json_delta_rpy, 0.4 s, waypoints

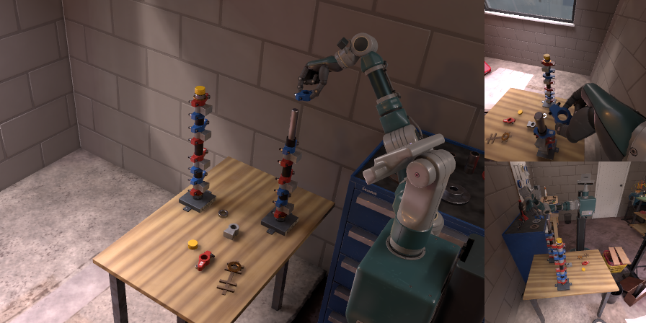R 544 -494 499, 8 50 -86, 99 -13 1, 17, tips 15 24 124, 15 68 125, 7 45 63, -11 43 56, -22 41 50. Base. Camera -70 888 1248, 42 -71 -57, -83 -55 6

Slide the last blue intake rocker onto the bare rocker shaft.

{"arm": {"position": {"x": 2.7, "y": 59.7, "z": -13.2}, "rotation": {"roll": -0.7, "pitch": 0.1, "yaw": 2.9}, "grip": 0.02, "thumb": {"thumb_x": 2.5, "thumb_y": 22.2, "thumb_z": -6.1}, "index": {"index_x": 3.6, "index_y": -22.4, "index_z": -7.1}, "middle": {"middle_x": 0.0, "middle_y": 0.1, "middle_z": 0.0}, "ring": {"ring_x": -0.2, "ring_y": 0.3, "ring_z": -0.1}, "little": {"little_x": 0.7, "little_y": -0.8, "little_z": 0.6}}, "base": {"forward": 0.3, "left": 0.1, "turn_left": 0.0}}
